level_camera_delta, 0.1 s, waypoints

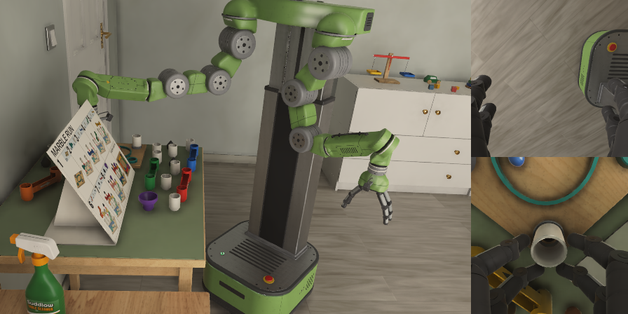R -463 644 1360, 0 100 -1, 75 -1 -66, 41, tips 19 -29 146, 18 28 146, -18 15 143, -18 -14 143. L 517 709 1220, 0 100 0, -80 0 61, 126, tips 18 74 147, 18 -74 147, -18 -74 147, -18 74 147. Base. Camera 688, 4 41 91, 100 -9 0

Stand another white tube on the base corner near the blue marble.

R500500500501500500507t499497500i500504500m500514503r500485503 L501500500500500500500 B500500500
